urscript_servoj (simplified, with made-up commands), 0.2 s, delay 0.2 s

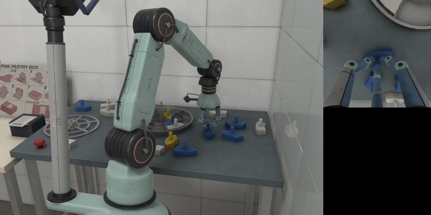R joints 29 9 111 7 51 -3, 365 -200 48, 0 0 -100, 87 -48 0, 12, tips 0 -15 147, 12 7 148, -12 7 148. Torso joints 153. Base. Camera -802 -294 600, 90 23 -37, 23 -97 -2
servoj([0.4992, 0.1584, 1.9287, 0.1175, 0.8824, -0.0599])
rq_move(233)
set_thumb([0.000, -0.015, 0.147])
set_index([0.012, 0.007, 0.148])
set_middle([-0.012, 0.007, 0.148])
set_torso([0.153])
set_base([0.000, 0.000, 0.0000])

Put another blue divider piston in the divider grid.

servoj([0.5004, 0.1429, 1.9186, 0.1154, 0.9076, -0.0574])
rq_move(255)
set_thumb([0.000, -0.004, 0.142])
set_index([-0.002, -0.001, 0.139])
set_middle([-0.001, 0.001, 0.140])
